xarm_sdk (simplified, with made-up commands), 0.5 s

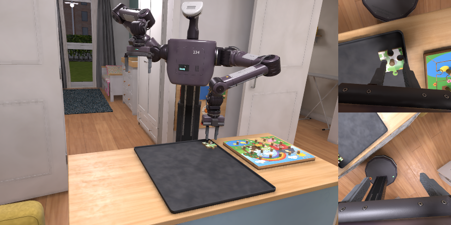R 367 -249 384, 0 0 -100, 0 -100 0, 110. L 372 161 55, 0 0 -100, -24 97 0, 36. Base. Camera 1642 121 547, -95 -14 -28, -16 99 5
right.set_servo_cartesian([367.5, -249.0, 384.0, -179.9, 0.1, 0.0])
right.set_gripper_position(850)
left.set_servo_cartesian([371.9, 160.8, 54.8, 179.7, -0.2, -166.4])
left.set_gripper_position(278)
base.move(0.0, 0.0, 0.0)

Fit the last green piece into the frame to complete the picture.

right.set_servo_cartesian([367.3, -248.9, 384.0, -180.0, 0.1, 0.0])
left.set_servo_cartesian([372.2, 160.5, 53.4, 179.8, -0.2, -166.4])
base.move(-0.1, 0.1, 0.0)
